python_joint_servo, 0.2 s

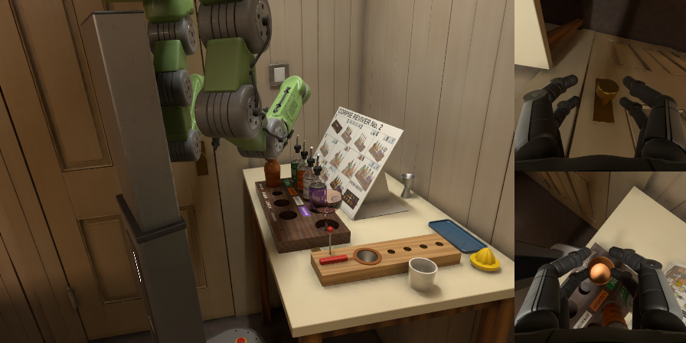R joints -37 -23 68 64 69 -120 67, 346 150 159, -15 47 -87, 95 30 -1, 26, tips 19 -21 147, 18 21 147, -18 22 147, -18 -22 147. L joints 55 -34 30 129 119 142 55, 212 425 151, 6 25 -97, -97 22 0, 65, tips 18 40 147, 18 -41 147, -18 -40 147, -18 40 147. Torso joints 827. Base. Camera -242 -812 529, 45 81 -36, 86 -51 -7
right.servo_j([-0.645, -0.395, 1.179, 1.111, 1.205, -2.092, 1.166])
right.gripper.move(0.026)
right.move_thumb(0.019, -0.021, 0.147)
right.move_index(0.018, 0.021, 0.147)
right.move_middle(-0.018, 0.022, 0.147)
right.move_ring(-0.018, -0.022, 0.147)
left.servo_j([0.952, -0.602, 0.519, 2.244, 2.069, 2.475, 0.951])
left.gripper.move(0.065)
left.move_thumb(0.018, 0.040, 0.147)
left.move_index(0.018, -0.041, 0.147)
left.move_middle(-0.018, -0.040, 0.147)
left.move_ring(-0.018, 0.040, 0.147)
torso.move(0.827)
base.move(0.000, 0.000, 0.000)

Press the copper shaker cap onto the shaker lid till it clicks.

right.move_middle(-0.018, 0.001, 0.139)
right.move_ring(-0.018, 0.000, 0.139)
